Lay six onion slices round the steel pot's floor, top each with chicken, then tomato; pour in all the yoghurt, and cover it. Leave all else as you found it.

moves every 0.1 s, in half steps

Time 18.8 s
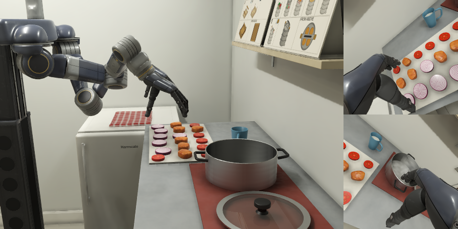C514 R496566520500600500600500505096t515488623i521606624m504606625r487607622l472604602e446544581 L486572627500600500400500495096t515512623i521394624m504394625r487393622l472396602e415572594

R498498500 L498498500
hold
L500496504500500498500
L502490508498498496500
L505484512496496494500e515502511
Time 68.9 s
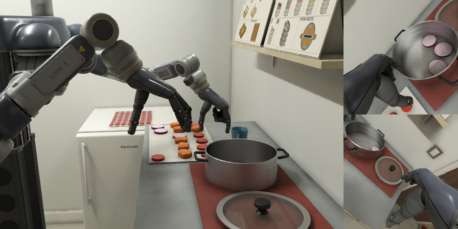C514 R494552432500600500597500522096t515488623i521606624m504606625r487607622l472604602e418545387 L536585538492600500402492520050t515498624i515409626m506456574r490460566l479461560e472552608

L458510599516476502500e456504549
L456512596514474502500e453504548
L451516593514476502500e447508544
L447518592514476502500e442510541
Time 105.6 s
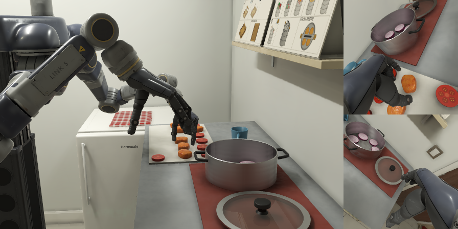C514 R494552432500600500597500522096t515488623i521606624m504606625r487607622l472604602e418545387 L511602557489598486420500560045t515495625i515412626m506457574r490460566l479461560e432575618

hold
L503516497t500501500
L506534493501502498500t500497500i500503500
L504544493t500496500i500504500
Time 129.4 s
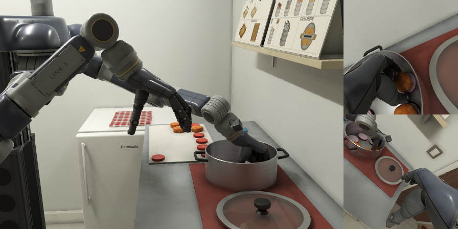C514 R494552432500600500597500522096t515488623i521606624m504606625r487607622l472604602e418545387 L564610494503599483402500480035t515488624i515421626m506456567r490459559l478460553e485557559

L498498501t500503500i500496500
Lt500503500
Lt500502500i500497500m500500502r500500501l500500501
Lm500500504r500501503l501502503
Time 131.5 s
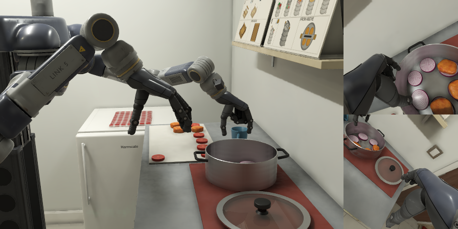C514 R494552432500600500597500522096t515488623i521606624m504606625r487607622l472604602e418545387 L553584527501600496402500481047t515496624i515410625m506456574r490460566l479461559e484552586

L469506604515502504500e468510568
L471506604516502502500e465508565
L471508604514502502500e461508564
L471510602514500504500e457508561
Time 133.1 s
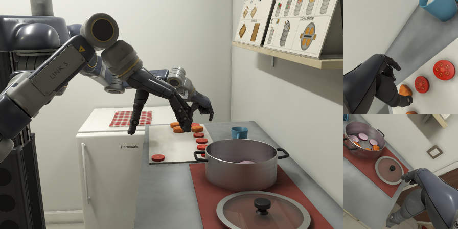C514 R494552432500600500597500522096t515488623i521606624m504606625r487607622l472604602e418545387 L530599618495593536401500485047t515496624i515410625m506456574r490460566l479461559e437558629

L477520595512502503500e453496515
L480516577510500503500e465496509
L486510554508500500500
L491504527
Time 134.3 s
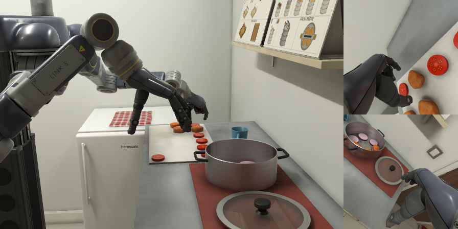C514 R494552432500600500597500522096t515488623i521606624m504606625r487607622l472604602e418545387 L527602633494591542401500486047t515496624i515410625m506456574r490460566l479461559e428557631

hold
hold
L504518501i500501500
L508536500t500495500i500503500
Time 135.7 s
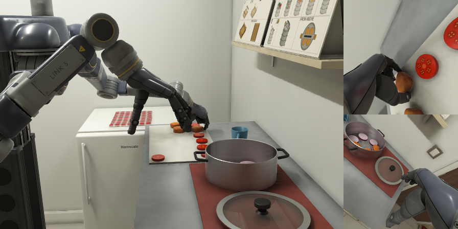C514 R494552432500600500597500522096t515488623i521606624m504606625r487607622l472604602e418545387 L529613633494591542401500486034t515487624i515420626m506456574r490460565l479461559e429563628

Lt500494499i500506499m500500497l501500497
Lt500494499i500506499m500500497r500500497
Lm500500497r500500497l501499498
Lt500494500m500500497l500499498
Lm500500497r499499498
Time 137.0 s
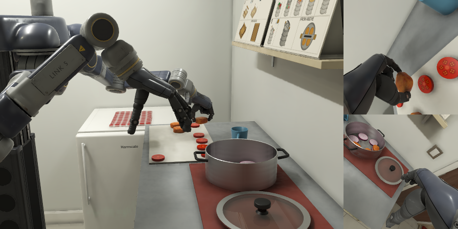C514 R494552432500600500597500522096t515488623i521606624m504606625r487607622l472604602e418545387 L533598614494591542401500486032t515486624i515421625m506456566r490459560l479460554e439557628

L519476393e576496470
L519476393e577492464
L519476393e579490457
L519476395e579490450
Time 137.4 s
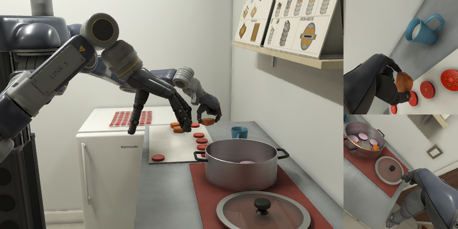C514 R494552432500600500597500522096t515488623i521606624m504606625r487607622l472604602e418545387 L537594594494591542401500485032t515486624i515421625m506456566r490459560l479460554e456556621

L519476395500498500500e579488442
L519476395e577486435
L519476393e572484430
L519476395e567482424
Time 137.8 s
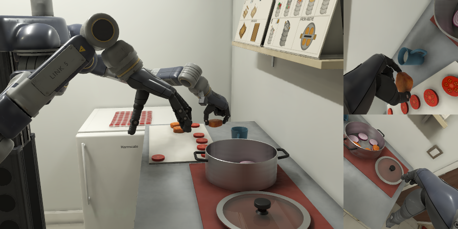C514 R494552432500600500597500522096t515488623i521606624m504606625r487607622l472604602e418545387 L542589571493591542401500484032t515486624i515421625m506456566r490459560l479460554e472553608

L517480395e560482419
L515484394500498500500e554484413
L512492391e546484409
L508496390e539486407
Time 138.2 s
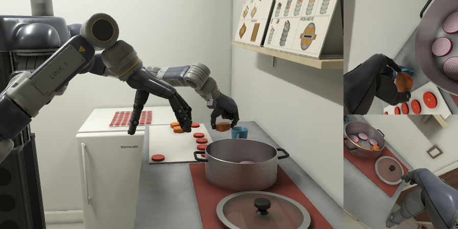C514 R494552432500600500597500522096t515488623i521606624m504606625r487607622l472604602e418545387 L546585544493591542401500483032t515486624i515421625m506456566r490459560l479460554e484549589

L505500394e531486405
L504504398
L503502418499498498500
L500502442
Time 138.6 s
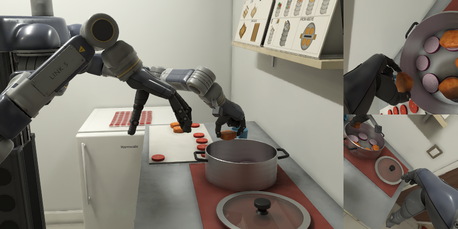C514 R494552432500600500597500522096t515488623i521606624m504606625r487607622l472604602e418545387 L548586523493591542402500482032t515486624i515421625m506456566r490459560l479460554e489547569

L499500473
hold
L499498504
hold
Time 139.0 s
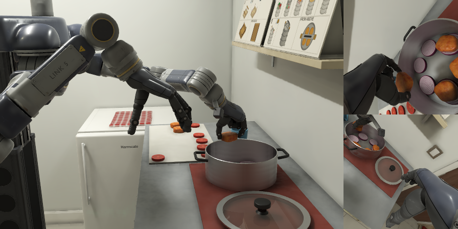C514 R494552432500600500597500522096t515488623i521606624m504606625r487607622l472604602e418545387 L548586521493591541402500482032t515486624i515421625m506456566r490459560l479460554e490546566

L498502501
L495520505
L494544509
L495566513e490528506
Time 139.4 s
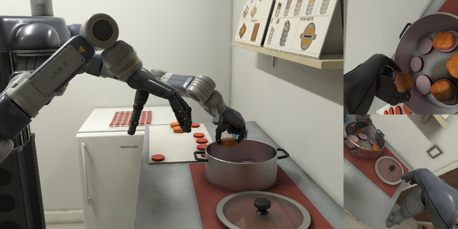C514 R494552432500600500597500522096t515488623i521606624m504606625r487607622l472604602e418545387 L547593522493591541402500482032t515486624i515421625m506456566r490459560l479460554e489549566

L494578515499500502500e488532505
L493570513e489530503
L494554509e491524502
L497536505
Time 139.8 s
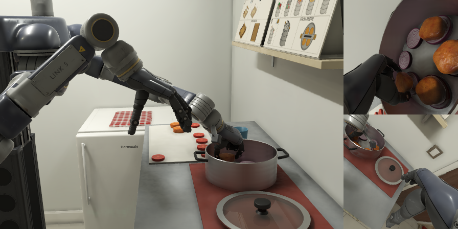C514 R494552432500600500597500522096t515488623i521606624m504606625r487607622l472604602e418545387 L547607524492591542402499482032t515486624i515421625m506456566r490459560l479460554e486555568

L497524503t501495500i501504500l500500499
L495510503t500498500i500501500l500500499
Lt500501500i500499500l500500501
Lt500502500i500498500l500500501
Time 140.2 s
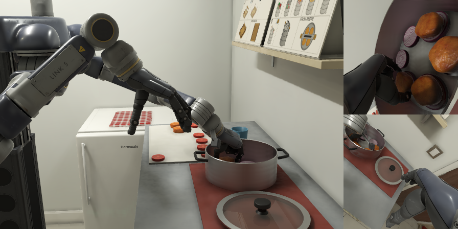C514 R494552432500600500597500522096t515488623i521606624m504606625r487607622l472604602e418545387 L546610524492591541402499482034t515487625i515420625m506456566r490459560l478460554e486557568

Lt500504500i500497500
Li500497500
Lt500503500m500500501r500500501
L499500502m500500504r500501503l501501502
Lm500500506r500502503l501502503
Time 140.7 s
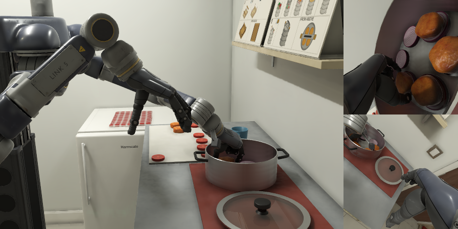C514 R494552432500600500597500522096t515488623i521606624m504606625r487607622l472604602e418545387 L547610524492591541402499482039t515491625i515416625m506456569r490460562l478460556e486557568

L498498501m500500505r500501503
Lm500500504l500500502
Lr500500502l501500502
hold
Lr500500502
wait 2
L499500504
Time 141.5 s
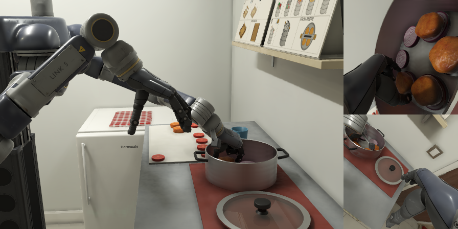C514 R494552432500600500597500522096t515488623i521606624m504606625r487607622l472604602e418545387 L546610524492591541402499482040t515491625i515416625m506456574r490460566l479461559e486557568

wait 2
L497498503
hold
L498484501
L498460499
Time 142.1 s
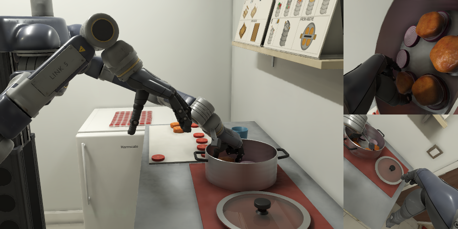C514 R494552432500600500597500522096t515488623i521606624m504606625r487607622l472604602e418545387 L546609524492591541402499482040t515491625i515416625m506456574r490460566l479461559e486556568

L502430494
L505410487
L505404495t500503500i500496500e518450492
L497414518e512458518
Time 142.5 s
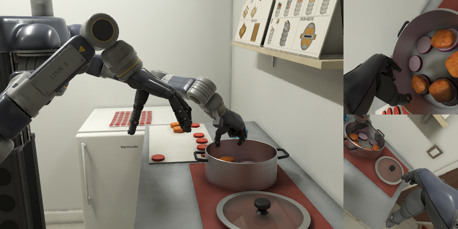C514 R494552432500600500597500522096t515488623i521606624m504606625r487607622l472604602e418545387 L548591523492591541402499482041t515491625i515416625m506456574r490460566l479461559e489549567

L488440553i500497500e503480546
L478478585e491502576
L471502602500498500500
L467512605
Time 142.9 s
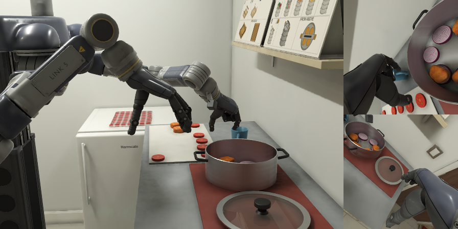C514 R494552432500600500597500522096t515488623i521606624m504606625r487607622l472604602e418545387 L545584535492591541402500482044t515494625i515413625m506456574r490460566l479461559e487548582

L467512603
L465512603e455518587
L463512602502498501500e449512584
L464514600
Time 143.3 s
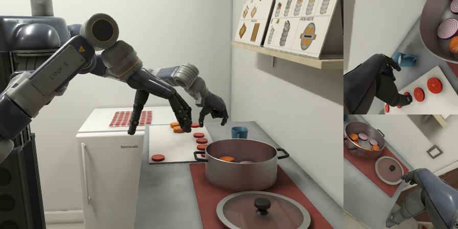C514 R494552432500600500597500522096t515488623i521606624m504606625r487607622l472604602e418545387 L537587558492591541402500482044t515494625i515413625m506456574r490460566l479461559e476553602

L464514600
L461516602500498500500
L461516602e421510566
L462514600e418504561
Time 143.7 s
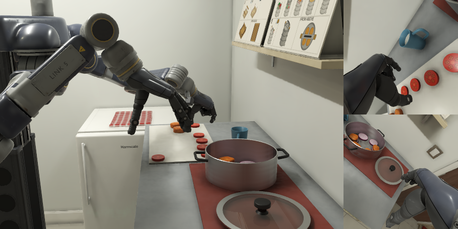C514 R494552432500600500597500522096t515488623i521606624m504606625r487607622l472604602e418545387 L529590580492591541402500480044t515494625i515413625m506456574r490460566l479461559e459557618

L462514600e414504554
L462514600500498500500e410506545
L462514600e408504538
L462514600e408502530
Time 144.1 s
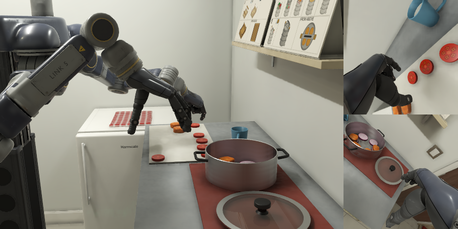C514 R494552432500600500597500522096t515488623i521606624m504606625r487607622l472604602e418545387 L520594604491591541402500480044t515494625i515413625m506456574r490460566l479461559e439558628

L462516600500498500500e410500522
L462516600e413496517
L462516600e419494510
L462514600e424494505
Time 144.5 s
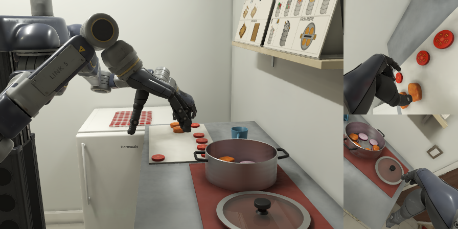C514 R494552432500600500597500522096t515488623i521606624m504606625r487607622l472604602e418545387 L512598626491591541402500479044t515494625i515413625m506456574r490460566l479461559e420557632

L462514598500498500500e431492503
L462514598e438490498
L468512585e451490498
L473508565
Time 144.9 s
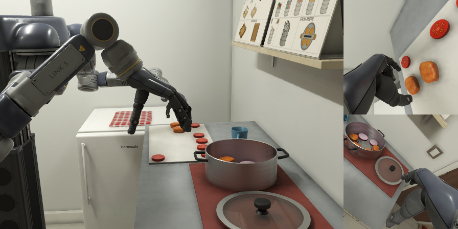C514 R494552432500600500597500522096t515488623i521606624m504606625r487607622l472604602e418545387 L504601646490591541402500478044t515494625i515413625m506456574r490460566l479461559e406555632

L484504539
L492500516
L498500501
hold
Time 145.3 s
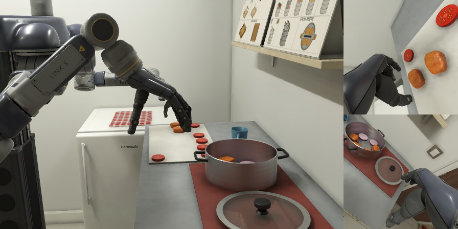C514 R494552432500600500597500522096t515488623i521606624m504606625r487607622l472604602e418545387 L502601652491591541402500478044t515494625i515413625m506456574r490460566l479461559e403555632

hold
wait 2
L499498498
hold
hold
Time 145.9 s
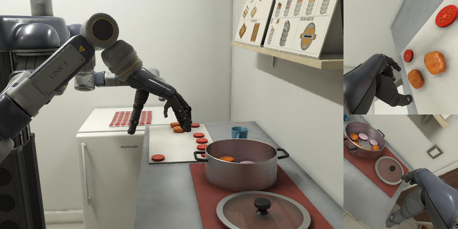C514 R494552432500600500597500522096t515488623i521606624m504606625r487607622l472604602e418545387 L502602651490591541402500478044t515494625i515413625m506456574r490460566l479461559e403555632

hold
L504518499
L508536500t500497500i500505500
L508544500t500496500
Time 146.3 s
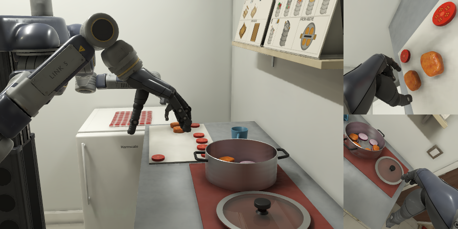C514 R494552432500600500597500522096t515488623i521606624m504606625r487607622l472604602e418545387 L504607651490591541402500478042t515493625i515415625m506456574r490460566l479461559e405557631

L504542499t500496500i500505500
L500532500t500497500i500505500
L498522499t500497500i500505500
L496510499t500497500i500505500
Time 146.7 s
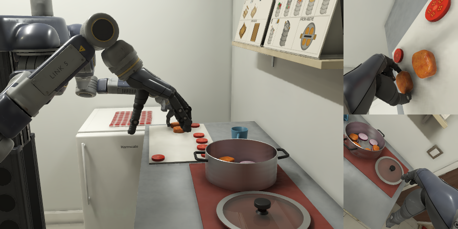C514 R494552432500600500597500522096t515488623i521606624m504606625r487607622l472604602e418545387 L504613651490591541402500478035t515489625i515421625m506456574r490460566l479461559e405561629

Lt500497500i500501500
Lt500499500i500502500
Lt501496500i501506500m500500498r500499498l500499498
Lm500500497r500500497
Lt501494499i501507499m500500497l501500497
Lt500494499m500500497r500500497l501500498
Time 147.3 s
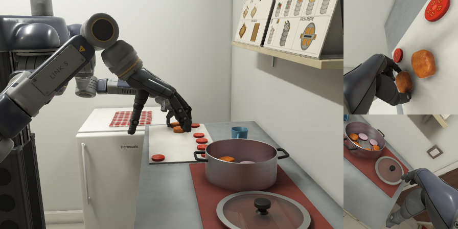C514 R494552432500600500597500522096t515488623i521606624m504606625r487607622l472604602e418545387 L504613651491591541402500478034t515488625i515422626m506456571r490460563l479461557e405561629

Lm500500497r500500497l500500498
Lm500500497l500499498
Lt500494500m500500497r500499498
hold
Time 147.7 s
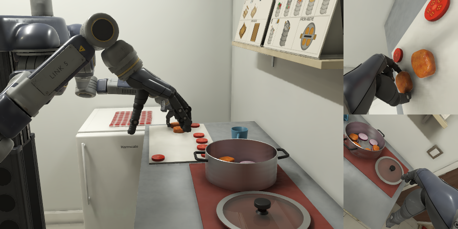C514 R494552432500600500597500522096t515488623i521606624m504606625r487607622l472604602e418545387 L504613651490591541402500478033t515488624i515423625m506456568r490460560l479460555e405561629

L500492500e503492505
L500480500e502486509
L499460496e503480511
L502442484e505474514
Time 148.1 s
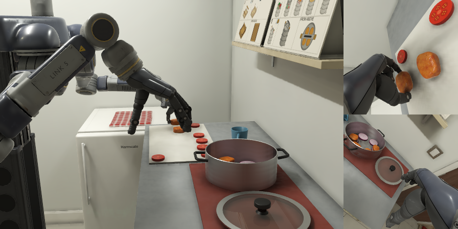C514 R494552433500600500597500522096t515488623i521606624m504606625r487607622l472604602e418545387 L504609651491591541402500478033t515488624i515423625m506456567r490459560l479460554e405558630

L513444456500506500500e517480513
L523458426500510500500e530490510
L530472407500514500500e542498505
L532478401500514500500e549500502
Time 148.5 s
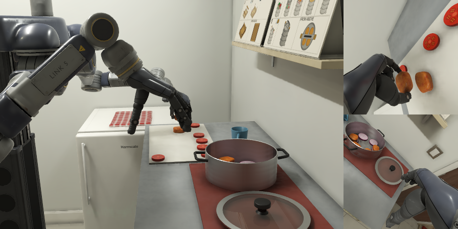C514 R494552432500600500597500522096t515488623i521606624m504606625r487607622l472604602e418545387 L510599634494591542401500486033t515488624i515423625m506456567r490459560l479460554e411556632

L532482401500514500500e556504500
L532482401500514500500e562502500
L532482401500514500500e569500497
L532480401500514500500e574498492
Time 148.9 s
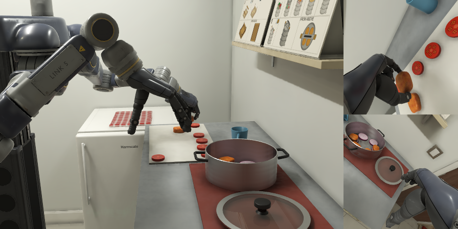C514 R494552432500600500597500522096t515488623i521606624m504606625r487607622l472604602e418545387 L518595613498590543400500497033t515488624i515423625m506456567r490459560l479460554e424556632

L530480400498514499500e576498487
L532482401498514499500e579498481
L532482401500514500500e583496476
L531482403500516500500e585492468
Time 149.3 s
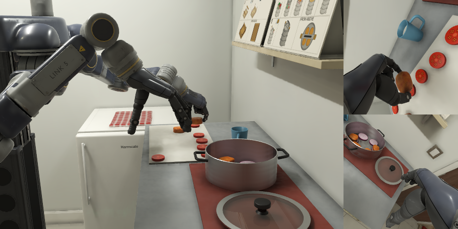C514 R494552432500600500597500522096t515488623i521606624m504606625r487607622l472604602e418545387 L525592593502591542400500506033t515488624i515423625m506456567r490459560l479460554e442555628

L531482403500516500500e581490465
L531482403500514500500e581490459
L532480401501514498500e580488453
L532482401499514498500e576488447
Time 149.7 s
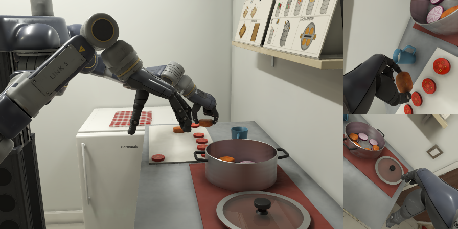C514 R494552432500600500597500522096t515488623i521606624m504606625r487607622l472604602e418545387 L534588569508591542402500518033t515488624i515423625m506456567r490459560l479460554e460553620

L533484403498516499500e570484444
L535486404500516500500
L541488407500518500500
L546494409498520499500
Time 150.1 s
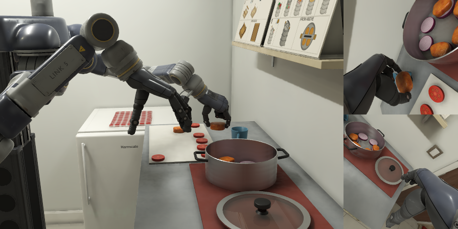C514 R494552432500600500597500522096t515488623i521606624m504606625r487607622l472604602e418545387 L542585550512591541404499529033t515488624i515423625m506456567r490459560l479460554e474550607

L554498413499522498500e545484437
L555500415501524498500e541482436
L556502418501524498500e537484435
L555504423498522499500
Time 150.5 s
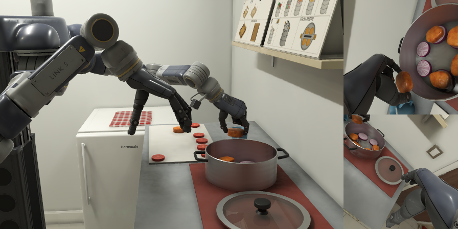C514 R494552432500600500597500522096t515488623i521606624m504606625r487607622l472604602e418545387 L554586531518591538411499545033t515488624i515423625m506456567r490459560l479460554e484546592

L545502439498518499500
L531500459499514498500
L515498481
L503498497
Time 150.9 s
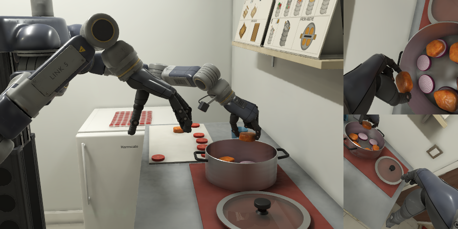C514 R494552432500600500597500522096t515488623i521606624m504606625r487607622l472604602e418545387 L562586521522591536415500553033t515488624i515423625m506456567r490459560l479460554e487545584

hold
hold
hold
hold
L497498505
